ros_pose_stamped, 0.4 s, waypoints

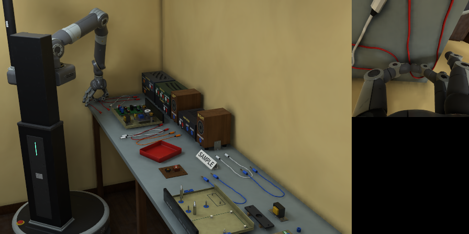R 602 54 817, 9 14 -99, -76 65 2, 0, tips 0 -11 159, 30 95 176, 0 8 161, -30 95 176. Base. Camera -2005 -1589 1860, 87 35 -36, 37 -93 0
pose: {position: {x: 0.6019, y: 0.0539, z: 0.8165}, orientation: {x: -0.414, y: 0.906, z: 0.045, w: 0.073}}
gripper: {position: 0.0000}
thumb: {thumb_x: 0.0000, thumb_y: -0.0109, thumb_z: 0.1588}
index: {index_x: 0.0303, index_y: 0.0946, index_z: 0.1761}
middle: {middle_x: 0.0000, middle_y: 0.0076, middle_z: 0.1612}
ring: {ring_x: -0.0303, ring_y: 0.0946, ring_z: 0.1760}
base: {forward: 0.0000, left: 0.0000, turn_left: 0.000}

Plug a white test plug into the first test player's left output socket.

pose: {position: {x: 0.6113, y: 0.0630, z: 0.8105}, orientation: {x: -0.402, y: 0.911, z: 0.047, w: 0.085}}
thumb: {thumb_x: 0.0000, thumb_y: -0.0025, thumb_z: 0.1537}
index: {index_x: 0.0303, index_y: 0.0943, index_z: 0.1768}
middle: {middle_x: 0.0000, middle_y: -0.0060, middle_z: 0.1530}
ring: {ring_x: -0.0303, ring_y: 0.0943, ring_z: 0.1758}
